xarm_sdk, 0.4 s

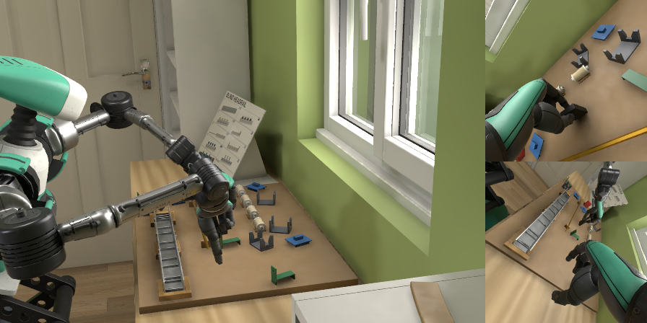R 521 -280 140, 16 0 -99, 1 100 0, 44, tips 15 6 125, 15 87 125, 6 44 74, -10 40 66, -21 39 60. L 599 120 64, 2 13 -99, -100 -4 -3, 0, tips 16 -37 124, 16 -59 125, 7 -45 63, -10 -43 56, -22 -42 50. Base. Camera 377 -1413 686, 17 94 -30, 98 -19 -4
right.set_servo_cartesian([520.8, -279.7, 140.2, 179.9, 9.5, 179.5])
right.set_gripper_position(391)
right.move_thumb(15.1, 6.3, 124.5)
right.move_index(15.0, 87.3, 125.2)
right.move_middle(6.2, 43.6, 74.4)
right.move_ring(-9.9, 40.1, 66.3)
right.move_little(-21.5, 38.9, 59.6)
left.set_servo_cartesian([599.3, 120.4, 64.2, -178.3, 7.2, -87.3])
left.set_gripper_position(1)
left.move_thumb(15.5, -36.7, 123.8)
left.move_index(16.0, -58.7, 124.7)
left.move_middle(6.8, -45.0, 62.5)
left.move_ring(-10.0, -43.0, 56.1)
left.move_little(-21.9, -41.8, 50.5)
base.move(0.0, 0.0, 0.0)

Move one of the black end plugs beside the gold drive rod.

right.set_servo_cartesian([520.9, -279.9, 140.1, 179.9, 9.5, 179.5])
right.move_thumb(14.6, 6.6, 124.1)
right.move_index(14.6, 87.0, 124.9)
right.move_middle(6.5, 43.6, 74.6)
right.move_ring(-10.2, 40.2, 66.5)
right.move_little(-21.2, 38.9, 59.4)
left.set_servo_cartesian([598.9, 121.1, 63.8, -178.3, 7.2, -87.3])
left.set_gripper_position(27)
left.move_thumb(15.6, -34.0, 124.1)
left.move_index(16.2, -60.6, 125.0)
left.move_middle(6.8, -45.1, 62.4)
left.move_ring(-10.1, -43.2, 56.1)
left.move_little(-21.5, -41.8, 50.3)
base.move(0.0, -0.1, 0.0)
